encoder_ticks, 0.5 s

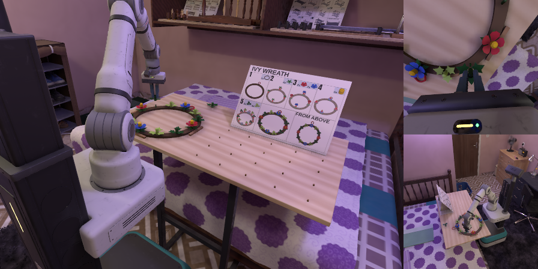R joints -31 33 94 0 48 2, 563 304 96, 8 4 -100, -49 87 0, 12. Torso joints 375. Base. Camera -304 -523 506, 75 46 -47, 54 -84 4
1693,2422,3117,2046,2594,2070,12,375,0,0,2048

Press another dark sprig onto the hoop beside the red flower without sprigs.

1692,2446,3128,2045,2559,2071,0,375,0,0,2048
